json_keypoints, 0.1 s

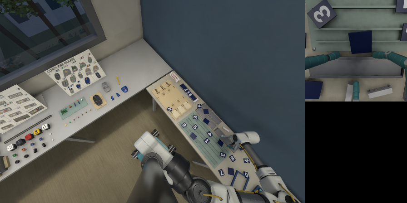R 513 -382 13, 0 0 -100, 64 76 0, 82, tips 0 -47 199, 41 24 200, -41 24 200. Base. Camera 20 28 1144, 26 26 -93, 69 -72 -1
{"arm": {"points": [513.0, -382.7, 132.8, 480.3, -421.5, 12.6, 546.2, -343.4, 12.9], "thumb": [0.0, -47.4, 199.3], "index": [41.1, 23.9, 199.5], "middle": [-41.0, 23.9, 199.6]}, "base": [0.0, 0.0, 0.000]}

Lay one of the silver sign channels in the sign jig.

{"arm": {"points": [513.0, -383.0, 124.3, 483.6, -418.5, 4.0, 543.9, -347.0, 4.5], "thumb": [0.0, -42.4, 199.3], "index": [37.1, 20.9, 199.5], "middle": [-37.0, 20.9, 199.6]}, "base": [0.0, 0.1, 0.000]}
